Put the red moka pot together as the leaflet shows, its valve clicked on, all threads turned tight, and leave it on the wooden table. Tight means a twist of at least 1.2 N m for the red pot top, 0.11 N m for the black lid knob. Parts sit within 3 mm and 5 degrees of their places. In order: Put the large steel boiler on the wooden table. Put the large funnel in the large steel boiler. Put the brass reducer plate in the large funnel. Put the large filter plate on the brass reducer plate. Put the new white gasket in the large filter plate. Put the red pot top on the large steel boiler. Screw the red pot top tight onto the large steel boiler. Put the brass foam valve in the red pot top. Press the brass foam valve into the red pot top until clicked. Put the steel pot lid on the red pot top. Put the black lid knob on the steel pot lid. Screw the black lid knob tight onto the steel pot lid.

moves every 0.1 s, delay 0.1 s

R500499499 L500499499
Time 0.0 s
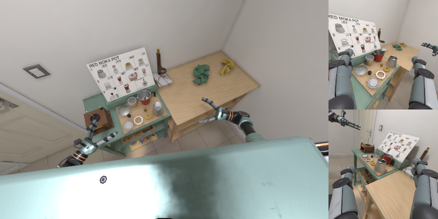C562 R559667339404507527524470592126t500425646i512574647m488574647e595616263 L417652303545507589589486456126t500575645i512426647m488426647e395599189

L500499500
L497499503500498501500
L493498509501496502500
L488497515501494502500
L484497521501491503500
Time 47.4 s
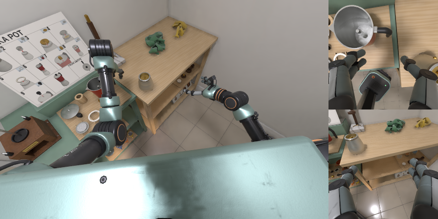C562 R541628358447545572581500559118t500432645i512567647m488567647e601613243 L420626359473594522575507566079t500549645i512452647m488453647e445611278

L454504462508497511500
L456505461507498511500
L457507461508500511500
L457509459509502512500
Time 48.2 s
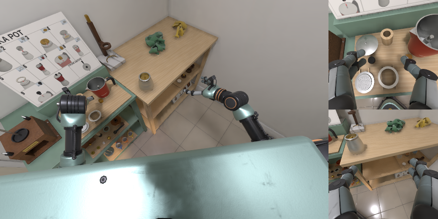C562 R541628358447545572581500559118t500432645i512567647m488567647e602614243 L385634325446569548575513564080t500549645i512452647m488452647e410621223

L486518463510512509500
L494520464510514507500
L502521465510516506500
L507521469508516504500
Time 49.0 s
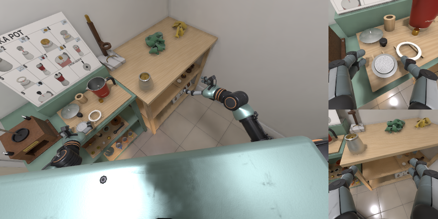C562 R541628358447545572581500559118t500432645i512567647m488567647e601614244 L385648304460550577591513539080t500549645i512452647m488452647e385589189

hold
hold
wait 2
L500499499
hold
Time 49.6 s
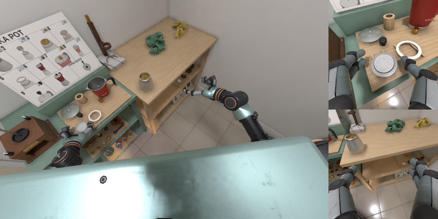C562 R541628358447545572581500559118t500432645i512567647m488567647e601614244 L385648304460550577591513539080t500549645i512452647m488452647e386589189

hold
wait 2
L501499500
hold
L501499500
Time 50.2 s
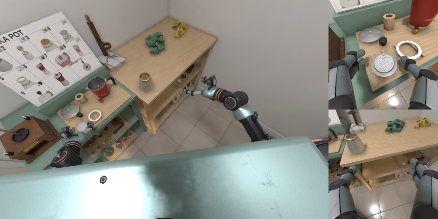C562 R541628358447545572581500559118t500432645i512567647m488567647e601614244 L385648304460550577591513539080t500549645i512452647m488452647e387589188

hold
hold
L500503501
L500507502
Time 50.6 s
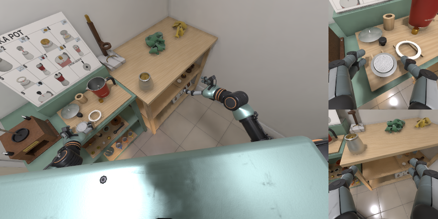C562 R541628358447545572581500559118t500432645i512567647m488567647e601614244 L385648304460550577591513539080t500549645i512452647m488452647e388591188

L500510502
L499511501
L500509500
L500506499
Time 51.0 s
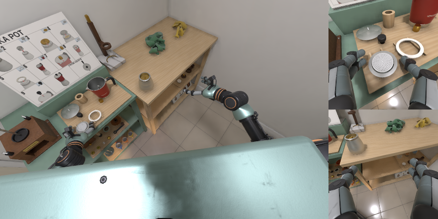C562 R541628358447545572581500559118t500432645i512567647m488567647e601614244 L385653305460550577591513539080t500549645i512452647m488452647e394596187

L500503499
hold
hold
Lt500496500i500504500m500504500
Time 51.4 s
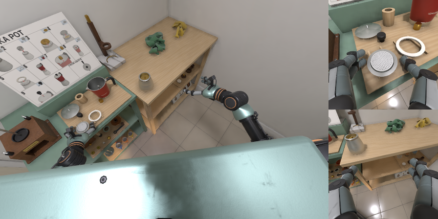C562 R541628358447545572581500559118t500432645i512567647m488567647e601614244 L385654305460550577591512539079t500548645i512452647m488452647e394596187

Lt500495500i500505500
Li500505500m500505500
Li500505500m500505500
Lt500497500i500505500m500505500
Lt500495500m500504500
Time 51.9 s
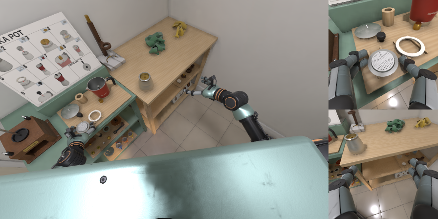C562 R541628358447545572581500559118t500432645i512567647m488567647e601614244 L385654305460550577591512539070t500545645i512458647m488458647e394596187

hold
Lt500499500m500501500
Lt500497500i500503500m500504500
Lt500496500
L499500499t500495500i500503500m500505500
L499497499i500503500
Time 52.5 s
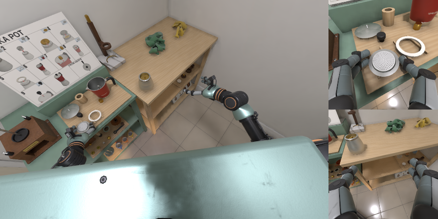C562 R541628358447545572581500559118t500432645i512567647m488567647e601614244 L385654305460550577591512539065t500544645i512463647m488460647e394596187

L499492499t500494500
L500487499m500506499
L501485499
L500490500
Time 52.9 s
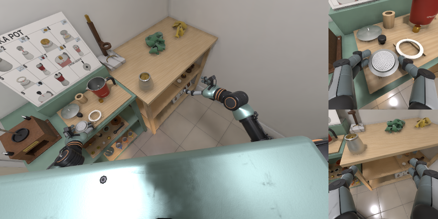C562 R541628358447545572581500559118t500432645i512567647m488567647e601614244 L385650305460550577591513539063t500543646i512465647m488460647e391593188

L500496500
hold
hold
L503495501501501500500
L506491505501503500500
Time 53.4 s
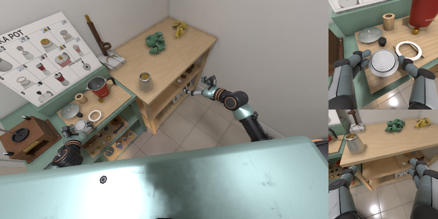C562 R541628358447545572581500559118t500432645i512567647m488567647e601614244 L385648305460550577591513539063t500543646i512465647m488460647e387591189

L514488513500507500500
L522487521500510500500
L529488527500513500500
L534490530499516500500
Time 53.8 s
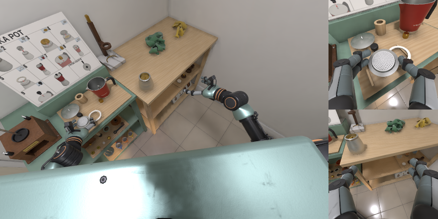C562 R541628358447545572581500559118t500432645i512567647m488567647e601614244 L392644312469550581595513529063t500543646i512465647m488460647e390596191

L538490535499519500500
L539491537500519500500
L539491537500519500500
L540491538500520500500
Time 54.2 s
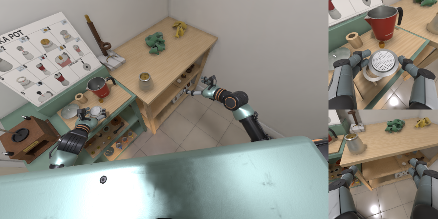C562 R541628358447545572581500559118t500432645i512567647m488567647e601614244 L409640328491550586599513503063t500543646i512465647m488460647e404612201

L539492537500520500500
L538492536500519500500
L538492536499519499500
L540491537499520499500
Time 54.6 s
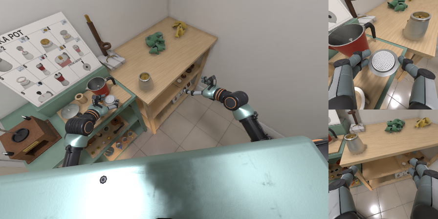C562 R541628358447545572581500559118t500432645i512567647m488567647e601614243 L426637344515550585596513475063t500543646i512465647m488460647e418623219

L540491537499520500500
L539491537499520500500
L539491538500520500500
L539491538500520500500
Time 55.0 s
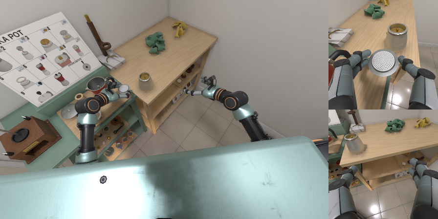C562 R541628358447545572581500559118t500432645i512567647m488567647e601614243 L444633361539551577585513448063t500543646i512465647m488460647e429626243

L537492535500518500500
L533494530500516500500
L522497520499511500500
L513498512499507500500
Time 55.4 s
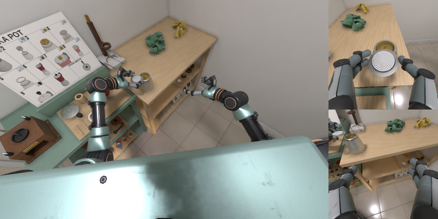C562 R541628358447545572581500559118t500432645i512567647m488567647e601614243 L458631374556551566570513430063t500543646i512465647m488460647e435622259

L506501505500503500500
hold
L499500499
hold
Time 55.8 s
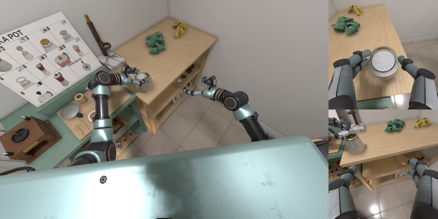C562 R541628358447545572581500559118t500432645i512567647m488567647e601614243 L462631377560551562566512426063t500543646i512465647m488460647e437620265

hold
hold
hold
hold
hold
hold
L499499499
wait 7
L503499502
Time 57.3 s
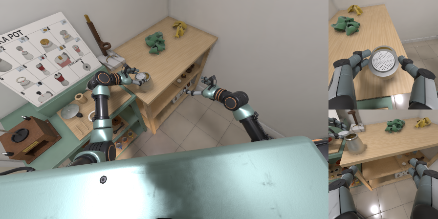C562 R541628358447545572581500559118t500432645i512567647m488567647e601614243 L462631377560551562566512426063t500543646i512465647m488460647e436620264

L507501506
L511504510
L512506511
L507506507500500499500
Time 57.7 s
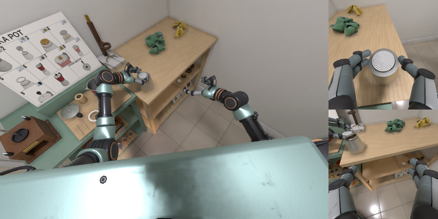C562 R541628358447545572581500559118t500432645i512567647m488567647e601614243 L466633381560551562566512426063t500543646i512465647m488460647e440618268

L502504502t500497500m500505500
L499503499t500499500m500502500
Lt500501500i500499500m500499500
Lt500502500i500497500m500498500
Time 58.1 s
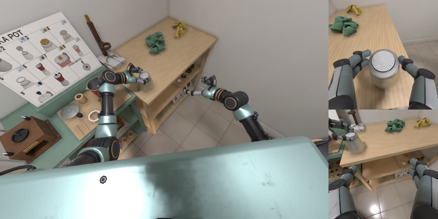C562 R541628358447545572581500559118t500432645i512567647m488567647e601614243 L466634382560550562566512426064t500543646i512465647m488459647e440618268

Lt500504500i500496500m500497500
Lt500504500i500495500m500496500
hold
Lt500499500i500493500m500499500
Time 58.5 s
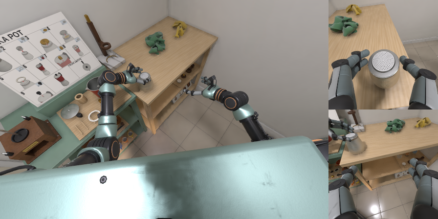C562 R541628358447545572581500559118t500432645i512567647m488567647e601614243 L466635382560551562566512426072t500547646i512460647m488455647e440618268

L500498499t500502500i500492500m500497500
L500493499i500493500
L500487499
L499486499
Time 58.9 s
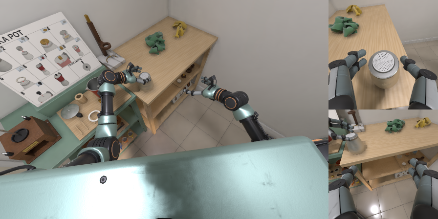C562 R541628358447545572581500559118t500432645i512567647m488567647e601614243 L466632382560551562566512426079t500549646i512453647m488453647e440618269

L499488499
L499492499
L500496499
hold
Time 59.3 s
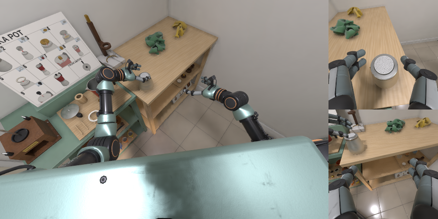C562 R541628358447545572581500559118t500432645i512567647m488567647e601614243 L466629382560551562566512426079t500549646i512452647m488452647e440617269

hold
hold
L494500494t500501500i500499500m500499500
L487502489500500501500
L477505480499499501500
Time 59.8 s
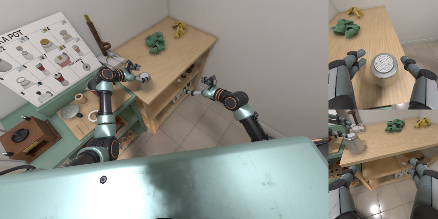C562 R540628358447545572581500559118t500432645i512567647m488567647e601614243 L464629380560551562566512426080t500549646i512452647m488452647e438618267

L468507472499499501500
L462508466498499502500
L458509464
L456510462498500502500
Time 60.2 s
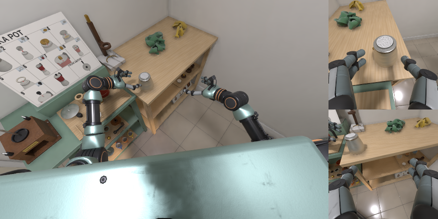C562 R541628358447545572581500559118t500432645i512567647m488567647e601614243 L451633369558554561567512427081t500550646i512452647m488452647e429621259

L454511460498500502500
L454511460498499502500
L455511461498499502500
L455510461498499502500
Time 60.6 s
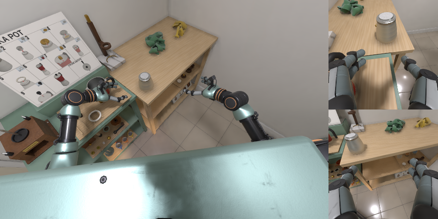C562 R541628358447545572581500559118t500432645i512567647m488567647e601614243 L429638350555558560567512427081t500550646i512452647m488452647e402618237

L454510460498499502500
L454511460498499502500
L455511460498500502500
L460510465498500502500
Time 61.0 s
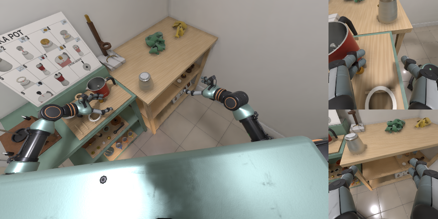C562 R541628358447545572581500559118t500432645i512567647m488567647e602614243 L409643333552561559568512427081t500550646i512452647m488452647e379599220

L465509470498499501500
L474508477499499501500
L483507484
L492504492
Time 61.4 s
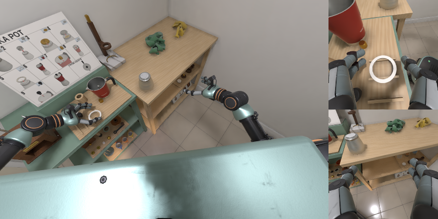C562 R541628358447545572581500559118t500432645i512567647m488567647e601614243 L397647323551563558568512428081t500550646i512452647m488452647e369582215

L497502497499500500500
hold
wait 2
L501499499
hold
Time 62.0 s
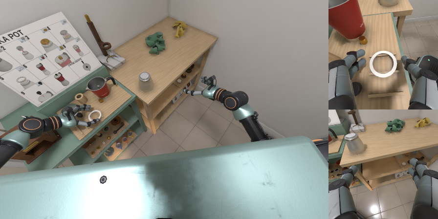C562 R541628358447545572581500559118t500432645i512567647m488567647e601614243 L397648322551564558568511428081t500550646i512452647m488452647e369582214

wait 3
L501499499
hold
L501499499
hold
hold
L501505500
L500511501
L500512501
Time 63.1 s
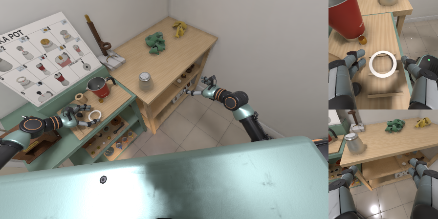C562 R541628358447545572581500559118t500432645i512567647m488567647e601614243 L397650323551564558568511428081t500550646i512452647m488452647e372586214

L500510499
hold
L500501499
hold
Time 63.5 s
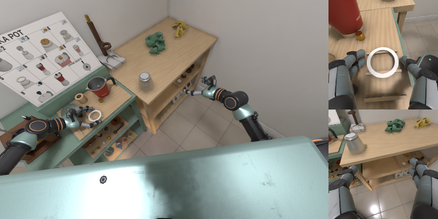C562 R541628358447545572581500559118t500432645i512567647m488567647e601614243 L397654323551564558568511428081t500550646i512452647m488452647e374590214

Lt500495500i500505500m500505500
hold
hold
Lt500501500i500505500m500505500
Li500500499m500500499
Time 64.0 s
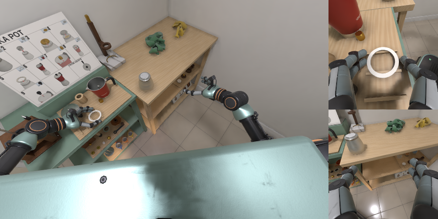C562 R541628358447545572581500559118t500432645i512567647m488567647e601614243 L397654323551564558568511428076t500548646i512456647m488455647e374590214

Lt500497500i500502500m500502500
Lt500494500i500503500m500503500
hold
L500497499
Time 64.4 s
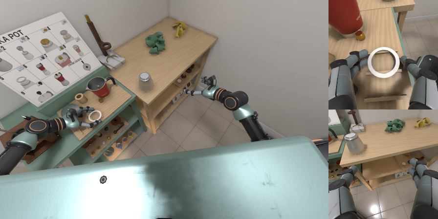C562 R541628358447545572581500559118t500432645i512567647m488567647e601614243 L397654323551564558568511428073t500548646i512459647m488457646e374590214

L500493500m500503500
L500488500
L501485499t500495500i500503500m500504500
L501487499m500505500
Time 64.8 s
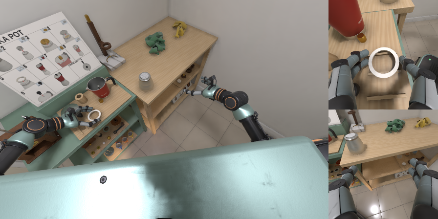C562 R541628358447545572581500559118t500432645i512567647m488567647e601614243 L397650323551564558568511428067t500544646i512461647m488459647e371585214

Lt500496500i500503500m500505500
Lt500496500i500503500m500505500
hold
hold
L505496503501501500500
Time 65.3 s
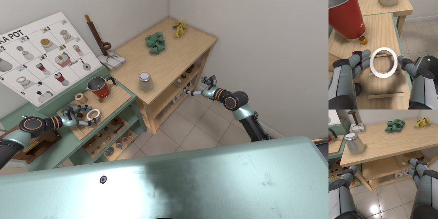C562 R541628358447545572581500559118t500432645i512567647m488567647e601614243 L397648323551564558568511428060t500541646i512465647m488462647e370583215

L511493508501502500500i500501500
L518489514500504500500
L525485521500507500500
L533482528500509500500
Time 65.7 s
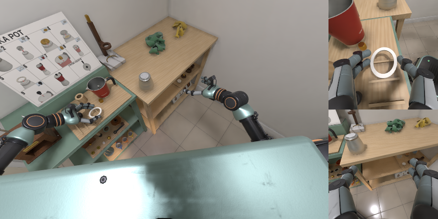C562 R541628358447545572581500559118t500432645i512567647m488567647e601614244 L401646326553563556566511426059t500540646i512465647m488463647e372589217

L538480532500510500500m500501500
L540480533500510501500
L538482532500510501500
L539484532500510500500
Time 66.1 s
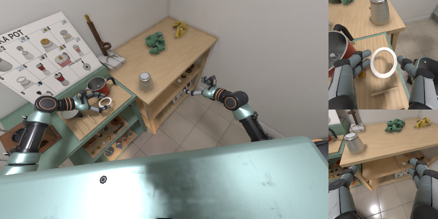C562 R541628358447545572581500559118t500432645i512567647m488567647e601614243 L418637341561564547553511416059t500540646i512465647m488463647e391610237

L541485534501511500500
L541486534501511500500
L540488534500511500500
L540491534500511500500
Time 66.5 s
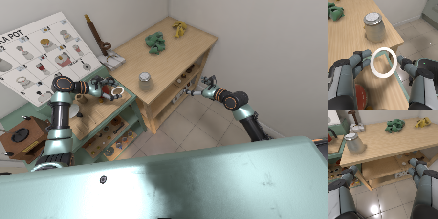C562 R541628358447545572581500559118t500432645i512567647m488567647e601614243 L433632354567563538541512409059t500540646i512465647m488463647e405615256

L541492535500511501500
L541494535500510501500
L541496534501510500500
L538498531501510500500
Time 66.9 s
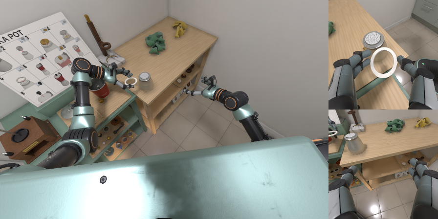C562 R541628358447545572581500559118t500432645i512567647m488567647e601614243 L453629371573563525523511403059t500540646i512465647m488463647e425607282

L533499527500509501500
L523501519500506501500
L515502512501503500500t500500499
L506502505501501500500
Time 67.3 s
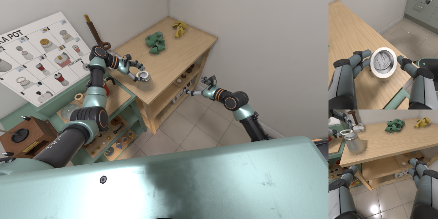C562 R540628358447545572581500559118t500432645i512567647m488567647e601613242 L466630382576564516511512401059t500540646i512465647m488463647e432596293

L501501501
hold
hold
hold
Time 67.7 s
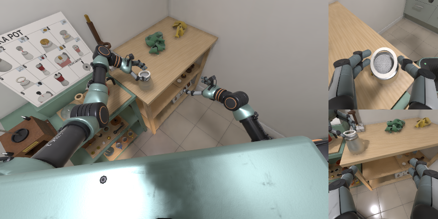C562 R541628358447545572581500559118t500432645i512567647m488567647e601613243 L467631383576564516510512401059t500541645i512465647m488463647e432596294

hold
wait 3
L498499498
hold
hold
